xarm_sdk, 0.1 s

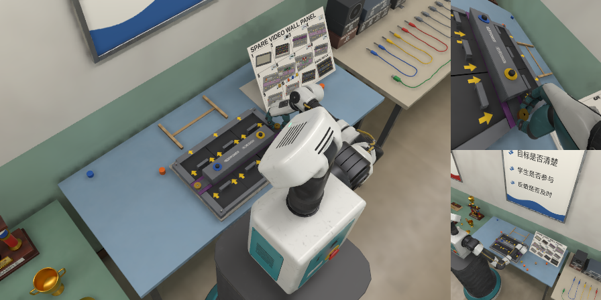R 435 -453 59, 0 0 -100, 82 57 0, 18, tips 15 28 124, 23 61 125, 6 61 125, -10 43 56, -22 42 51. Base. Camera -202 369 1367, 43 -37 -82, -66 -75 -1
arm.set_servo_cartesian([434.8, -452.5, 59.2, -179.9, 0.1, 124.8])
arm.set_gripper_position(162)
arm.move_thumb(14.8, 27.6, 124.3)
arm.move_index(23.2, 61.0, 125.4)
arm.move_middle(5.6, 60.8, 124.9)
arm.move_ring(-9.8, 42.9, 55.9)
arm.move_little(-22.0, 41.7, 50.7)
base.move(0.0, 0.0, 0.0)

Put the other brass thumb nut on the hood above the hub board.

arm.set_servo_cartesian([435.2, -452.2, 57.6, -180.0, 0.5, 116.8])
arm.set_gripper_position(28)
arm.move_thumb(15.7, 47.6, 118.4)
arm.move_index(22.2, 55.3, 123.5)
arm.move_middle(5.2, 48.3, 119.1)
arm.move_ring(-9.9, 43.1, 55.8)
arm.move_little(-21.7, 41.8, 50.6)
base.move(0.1, 0.1, 0.0)
